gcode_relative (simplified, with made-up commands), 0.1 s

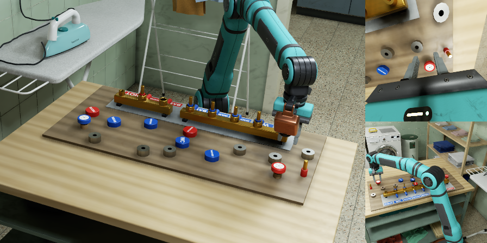R 641 544 110, 0 -1 -100, -16 99 -1, 37. Base. Camera 2171 1005 1004, -77 -42 -48, -50 86 6

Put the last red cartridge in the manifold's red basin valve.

G91 G1 X4.3 Y16.1 Z-1.8
